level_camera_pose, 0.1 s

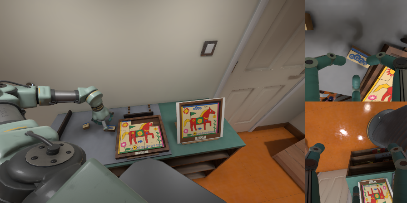R 453 319 -76, 0 100 0, -85 0 52, 142, tips 0 -82 147, 71 41 147, -71 41 147. L -297 586 424, 0 100 0, 54 0 84, 47, tips 0 32 133, 27 -16 133, -28 -16 133. Base. Camera 1417, 0 68 74, 100 0 0
R613580231500600500415500552142t500500500i500500500m500500500 L426646356500600500554500584047t500500500i500500500m500500500 B500500500

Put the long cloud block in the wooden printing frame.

L426653356i501500501m500500501
